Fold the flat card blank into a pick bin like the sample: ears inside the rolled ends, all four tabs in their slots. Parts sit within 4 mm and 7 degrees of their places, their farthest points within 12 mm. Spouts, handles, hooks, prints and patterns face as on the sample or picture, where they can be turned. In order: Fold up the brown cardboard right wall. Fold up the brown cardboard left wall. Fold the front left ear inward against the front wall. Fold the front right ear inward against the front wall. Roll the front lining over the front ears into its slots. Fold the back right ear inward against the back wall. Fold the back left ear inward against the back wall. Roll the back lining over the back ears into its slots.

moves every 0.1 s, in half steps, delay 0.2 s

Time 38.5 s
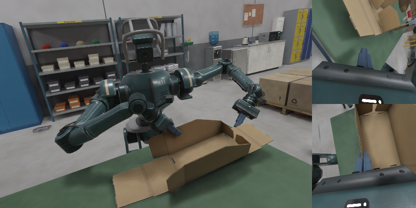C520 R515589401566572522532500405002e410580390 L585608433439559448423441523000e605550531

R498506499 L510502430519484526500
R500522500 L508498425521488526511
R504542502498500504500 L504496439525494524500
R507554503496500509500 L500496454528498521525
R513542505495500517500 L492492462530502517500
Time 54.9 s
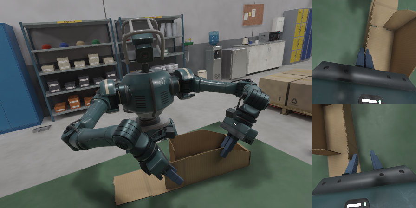C520 R506600355555582516531498405045e417577388 L546600374445582483471500596002e602568452

R523500542
R542500548502498501487
R555500545
R555500534500500500477
R548500520
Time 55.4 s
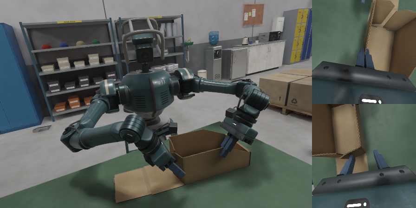C520 R511600364554582518531500405051e417579388 L546600374444582484472500596002e602568452

R537500509500500500482
R530500502
R526500500501500498490
R519500497501500498488
R512500497
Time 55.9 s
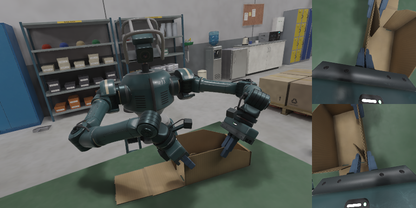C520 R521600367554582518531500405015e426578388 L547600374445582483471500596002e603568453

R507500499
hold
hold
R497500507501500498512
R487500514501500498526
R472496514
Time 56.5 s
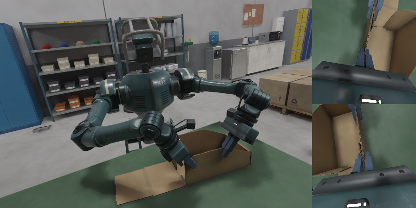C520 R522600367554582518531500405008e427578388 L547600374445582483471500596002e603568453

R458490506500500500519
R450466496
R447442491
R451430499503504499500
R452438515508508497495
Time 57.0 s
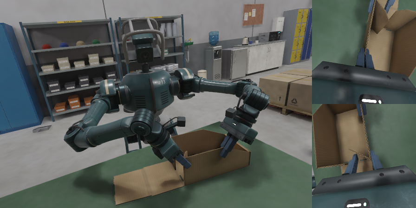C520 R514598369555582518531500405037e419578388 L546600374444582484471500596002e602568452

R443464537511518494500
R427490558517526492495
R418504569520528489500
R416506571522530490495e378514557
R416506571522530490500e381508569
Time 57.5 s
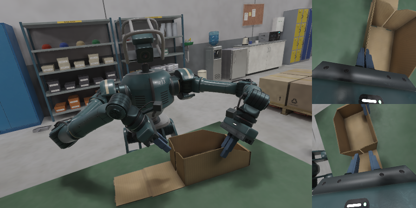C520 R499586375560578517519506402028e403576391 L546600374445582483470500595002e602568452

R416506569522530490496e382502582
R420510560522528490500e389492592 L502500501
R425516548522528490495 L504498502498500504500
R433526526522528490500 L506492501496500509500
R439538505524528490495 L510488502496500514500
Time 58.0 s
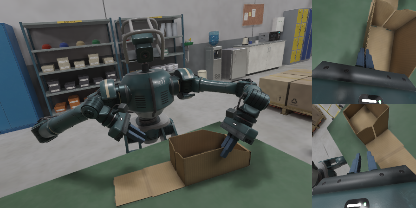C520 R476588394572568512492526404015e367576416 L547600374445582483470500595002e603568453

R444546489526528489500 L512484503496498516500
R444548485526528489500 L514484504495500517500
R445548481524528489500 L513484505495500517500
R448546478524528490491 L514484504493500517500
R463540469524524490500 L509488504495500513500
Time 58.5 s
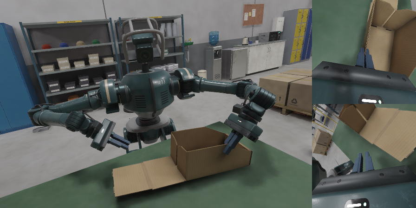C520 R461597394580559506473545415009e356568434 L549597374437575480470500595002e605569456

R482532455523522492500 L508490501497500512500
R504520439523518492500
R524504428524514495500 L500498500
R532478435527512498500
R534454451529510499510 L498500499500500500500
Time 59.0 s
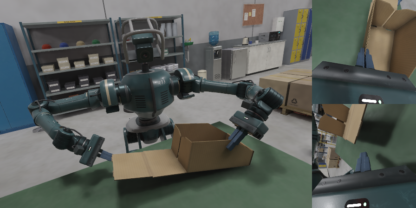C520 R454606384586551500461565434000e354566437 L552594375429567478470500595002e606571459

R537440468532508503507 L494506498500500496500
R545440480535506504513 L491512496503500488500
R551450491535506504500 L484518496504500484500
R558462496533504503519e547504442 L484520496506500481500
R565474501531500504500e551502441 L484520496508502482500
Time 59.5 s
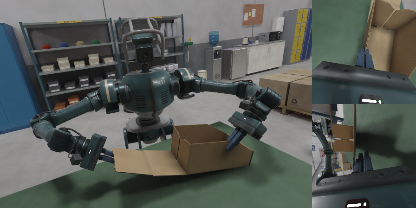C520 R465594372586550509457581460013e366578418 L550595375433571478470500595002e605570457

R568482503526498505519e554506445 L486518496506502485500
R572492509524496506500e560510447 L488514497503502488500
R575498512519496506512e559512453 L492510499501500492500
R580504517512496503500
R583506520506498501500 L498502499502500501500
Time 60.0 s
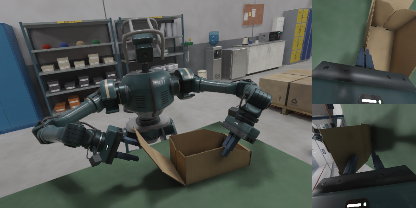C520 R480588373584550522454586480042e377579407 L547599374444581482470500595002e603568453

R579508523
R567504522
R539504515
R515502506500500500500
hold
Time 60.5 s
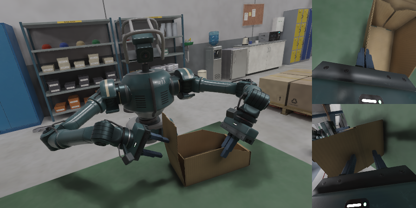C520 R501590378582550527453587485049e391582398 L547600374445582483470500595002e603568452

R498500499
hold
hold
hold
R514504502
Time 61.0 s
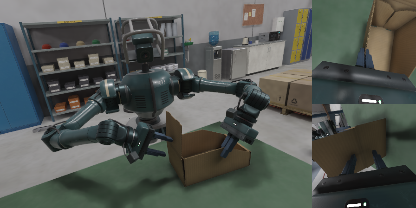C520 R502590379582550527453587485049e392582397 L546600374445582483470500595002e603568452

R528508505
R534512508499502502500
R533514505498502506503
R528514505496502516500
R524514504492502523503
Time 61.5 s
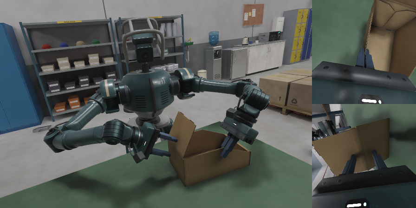C520 R508592380582551526451586484052e396582395 L547600374445582483470500595002e603568453

R519516506491500531500
R516518504489500537503 L496502500
R514516504488500538500
R512518503488500538500
R509520504488500538500
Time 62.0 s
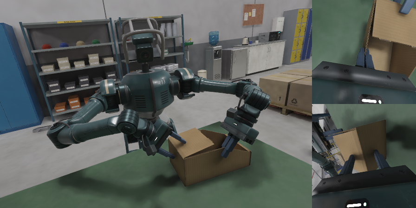C520 R512595381566573520431569478058e406573390 L547600374445582483470500595002e603568453

R506522502488500538500
R504524502488500538500
R504530502488500538497
R502528501489500537500
R504528502489500537496
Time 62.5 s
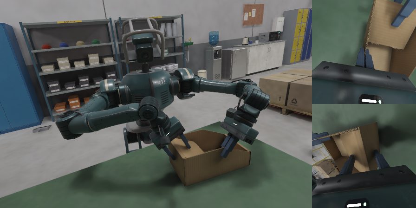C520 R514599382541591513414542473058e417565387 L547600374445582483470500595002e603568452

R503532499489500537500
R500534500490500535494
R494534498490500535500
R490530498490500535492
R483518495489500532500
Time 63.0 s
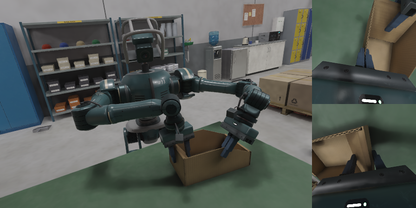C520 R513606381508600503405508470046e433557387 L547600374445582483470500595002e603568453

R479508493490500528490
R481506494494500519490
R481506494497500512490
R479510493497500512490 L498504499501500498500
R483510495496500514490
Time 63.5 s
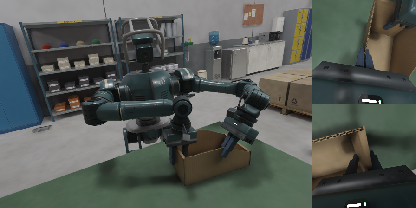C520 R510608380489599496405488471032e441554388 L547600374445582483470500595002e603568453

R486510496497500512490
R487512495497500512490
R489512495497500512490
R493512497497500512492
R493512497498500510492
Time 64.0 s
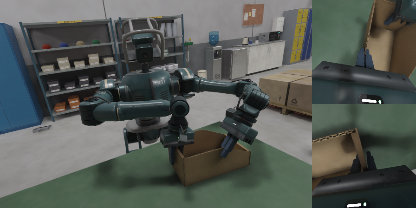C520 R508608380488599496405487470017e439554388 L546600374445582483470500595002e602568452

R493512497497500512492
hold
hold
R493514497496500516500
R493516497496500514510
R494518498497500512500
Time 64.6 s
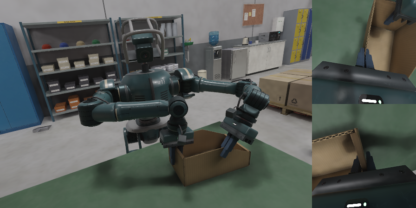C520 R508608380491600497405490470014e438555388 L546600374445582483470500595002e602568452

R500510500
R502506501498500504500
R500510500
R498514499500500500500
R498516499
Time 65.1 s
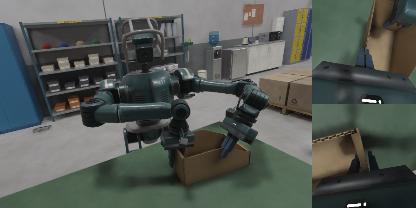C520 R507611380487599496406486470024e440555388 L546600374445582483470500595002e602568452

R496518498500500500495
R496524498
R498530499
R498534499
R498534499
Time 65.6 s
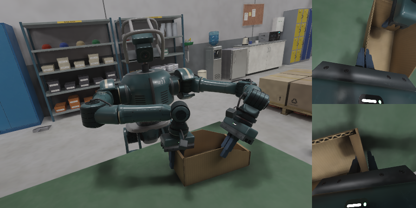C520 R507613380487599496405486471021e439556388 L546600374445582483470500595002e602568452

hold
hold
R496526500502498501503 L501502498500500500510
R496518500502498501506 L503502497500500500516
R496510498
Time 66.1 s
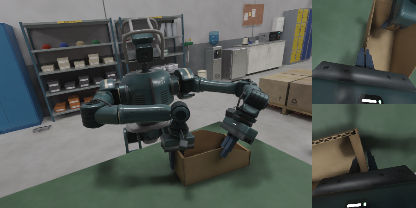C520 R508613379488599495405487471020e439557388 L546600374445582483470500595002e602568452

R496500498501500498500 L506496496500500500514
R498482499502500494500 L511488500
R500456500503498493503 L518478503
R506428502505498489500 L527466509
R506412502504500484500 L534458512500500500503
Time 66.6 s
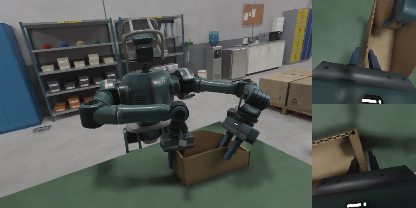C520 R507611379489599496405489471026e438556387 L548599374445582483470500595027e603568453

R504408502505500483500 L538460514503498499500
R498418504505500483506 L534466517504494495500
R491438505506500485500 L531482524507488488500
R485460509505500487504e464484502 L526498531512482481496e513474521
R481476509504500486500 L522512535516478477500
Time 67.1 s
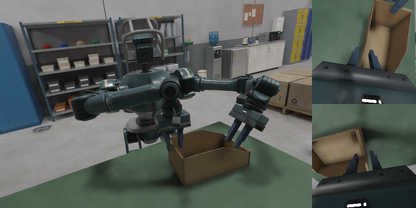C520 R508590380502600500405502470035e433548388 L556590377447583483468499595030e605564456

R478482510504500486505 L523514538517476475495
R478484510505500487500 L523516538515476474500
R479482513505500487504 L523516538515474474500
R477484512505500487500 L522516540517474475500
R478482510504500486505 L522514540517476475496
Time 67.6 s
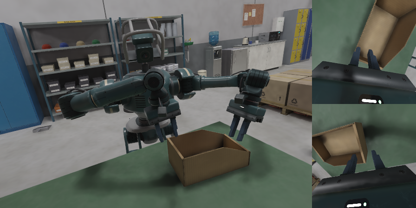C520 R502582383516599505406517470048e420547388 L563592387471595486448496585023e608558462

R478484510504500486500 L522514540517476475500
R478484510505500489500 L520516539517474475495
R482488507504500491500 L517528531515472480500
R489490506503500493500 L512542523510472487500
L506546511505482493500
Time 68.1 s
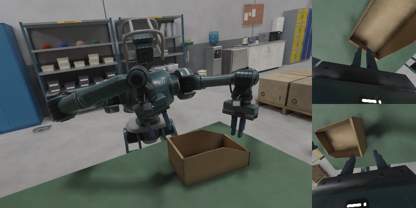C520 R497578386526596508408528471053e412549389 L569595396493600496430498572014e608556463

L503542503501492498500
R500500500 L500536500500498500500
L500528500
L500528500
hold
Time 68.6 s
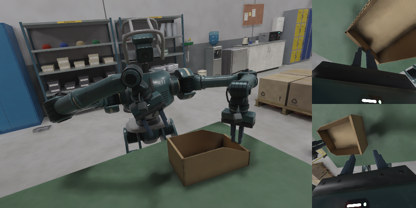C520 R496576386530595509409531471053e409549390 L570605399500600499421500561014e609558464

hold
hold
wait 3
R504502495
hold
hold
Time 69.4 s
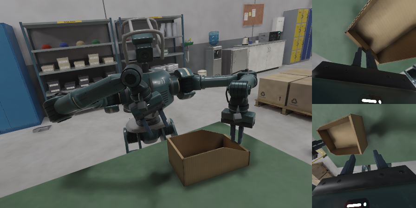C520 R495576387530595509409531471053e409549390 L570605399500600499421500561014e608558464

hold
L501504503502500501500
L505480504500500504511
L510458513496500514500
L514444523492500523521
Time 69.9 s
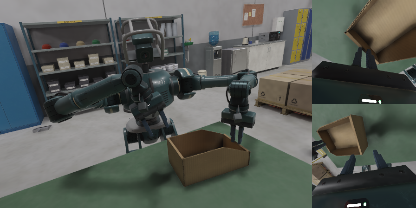C520 R496577386529595509409531472053e409549390 L570604400499600500421499561014e608558464

L520446530489500530500
L522450531489500532516
L523450532490500535500
L522452531490500533500
L514470519494500519500
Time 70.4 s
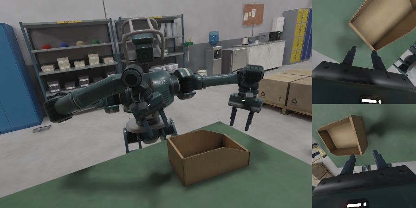C520 R496577386529595509409531471053e409549390 L575591406476597492423486562050e613558476

hold
L500500500
L500502500500500500500
hold
hold
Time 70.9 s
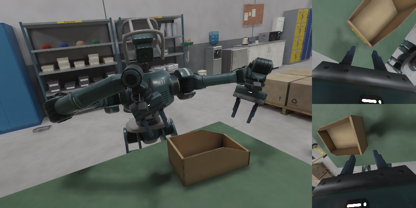C520 R496577386529595509409531472053e409549390 L577586409464593489425479562050e614559484

hold
hold
hold
hold
hold
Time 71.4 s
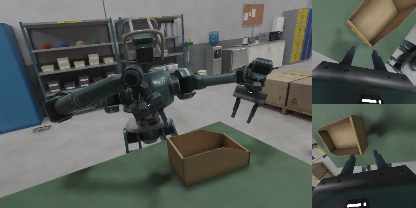C520 R496577386529595509409531471053e409549390 L577586409464593489425479562050e614559485

hold
hold
hold
hold
hold
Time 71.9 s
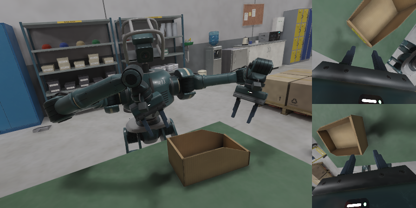C520 R496577386529595509409531471053e409549390 L577586409464593489425479562050e614559485

done
